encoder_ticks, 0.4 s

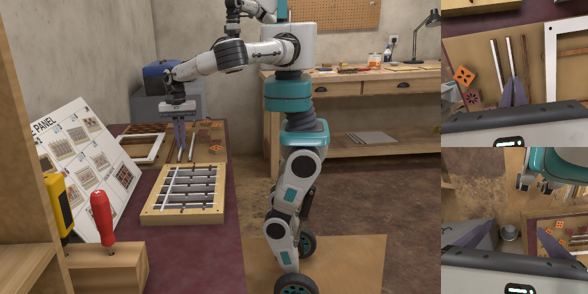R joints 135 54 -100 124 -53 98 -110, 310 -208 281, 0 0 -100, 0 100 0, 128. L joints 101 69 -115 109 89 -75 -37, 412 358 29, 0 0 -100, 97 25 0, 5. Torso joints 385. Base. Camera -19 1447 450, 23 -91 -35, -97 -23 -5
3585,2661,909,3454,1440,3161,795,128,3196,2838,744,3291,3061,1191,1632,5,385,0,0,2048

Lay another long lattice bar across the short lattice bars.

3585,2661,910,3454,1441,3161,796,128,3233,2892,770,3310,3077,1134,1598,0,385,0,0,2048
